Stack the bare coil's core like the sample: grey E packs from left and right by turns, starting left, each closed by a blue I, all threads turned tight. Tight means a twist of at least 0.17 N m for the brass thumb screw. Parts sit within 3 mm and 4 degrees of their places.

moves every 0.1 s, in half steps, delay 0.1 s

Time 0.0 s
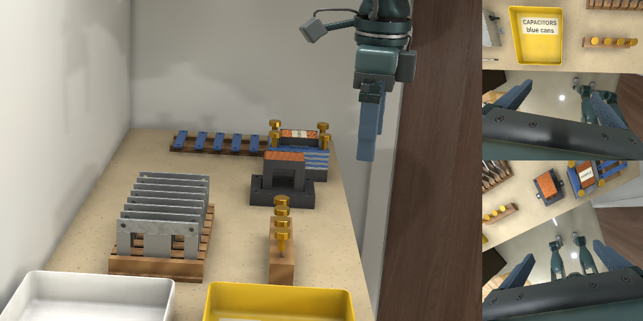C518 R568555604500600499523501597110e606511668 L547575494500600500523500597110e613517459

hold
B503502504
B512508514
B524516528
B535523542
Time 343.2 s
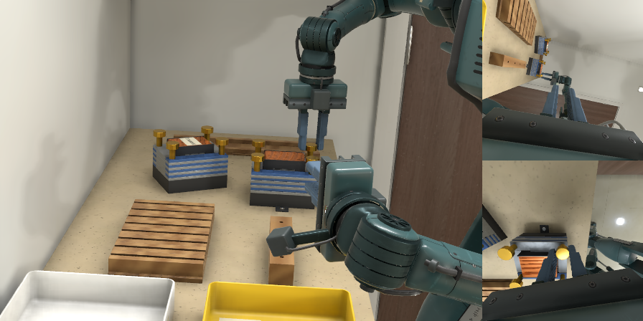C518 R538615617500600500598500520024e578548680 L529582487476499597500400499017e614600443

R500502500500546500500
R500500500500536500500
hold
hold
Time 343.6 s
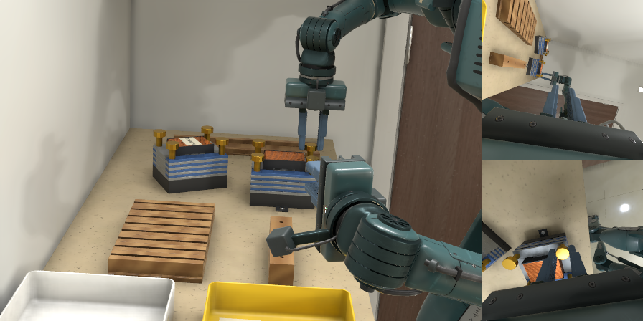C518 R538615617500600500600500498024e578548680 L529583487476499597500400499017e614600443

R500500500500500500510
hold
hold
hold
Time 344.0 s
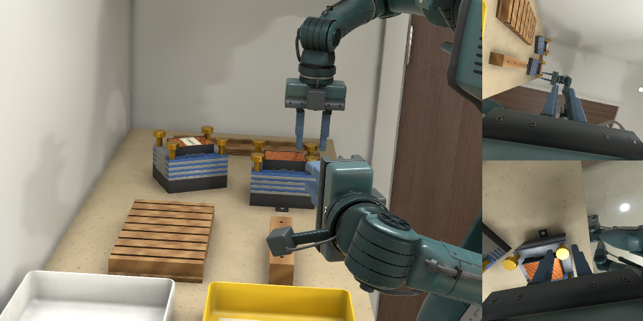C518 R539615617500600500600500498034e578548680 L529582487476499597500400499017e614600443

R500500500500498500500
R500494500500486500500
R500484500500468500500
R498470499500438500500
R496464500500414500500
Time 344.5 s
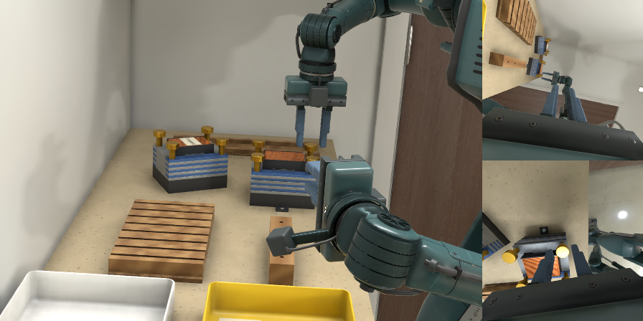C518 R539613617500600500599500515034e578548680 L529582487476499597500400499017e614600443

R490472501500396500500
R484484500500388500500
R479494500500384500500
R477498501500382500500
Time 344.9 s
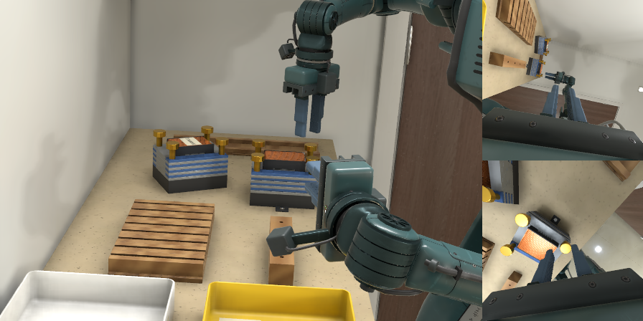C518 R536608617500600500560500580034e577547680 L529582487476499597500400499017e614600443

R477502501500380500500
R475502500500380500500e482504492
R474502501500380500500e483504493
R474502501500380500500e483504493
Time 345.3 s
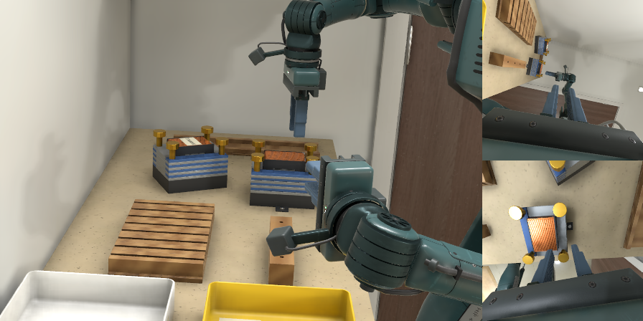C518 R531608617500600500476500597034e574549679 L529582487476499597500400499017e614600443

R477502501502380501500
R477500501502382501500
R477502501500380500500
R477502501500380500500
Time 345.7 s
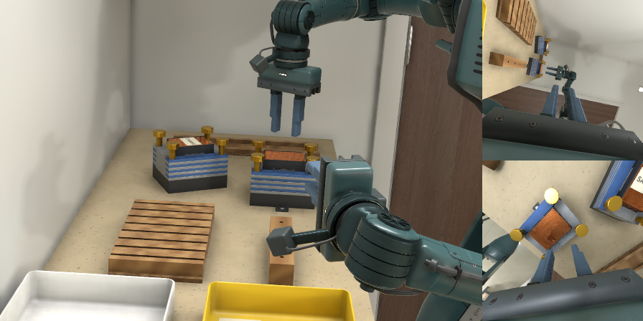C518 R525608618500600500406500533034e570550677 L529583487476499597500400499017e614600443

R475502500500380500500
R474502501500382500500
R474502501500380500500
R477502501499378502500e486498492
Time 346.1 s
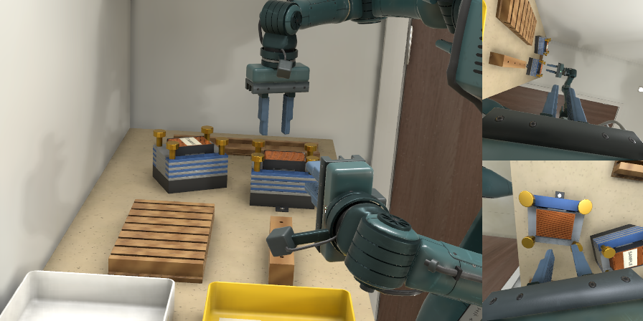C518 R520609618501600500410501457034e568552676 L529583487476499597500400499017e614600443

R477500501499380502500
R477502501500380500500
R481508501500384500500
R486514501500388500500
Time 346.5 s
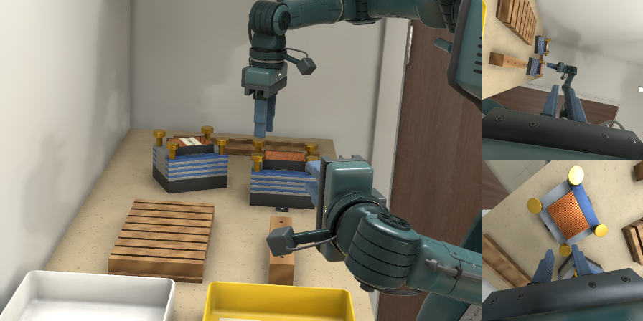C518 R515609618500600500476500403034e565552674 L529582487476499597500400499017e614600443

R493522501500392500500
R497526501500402500500
R500522500499426502500
R500514500499460502482
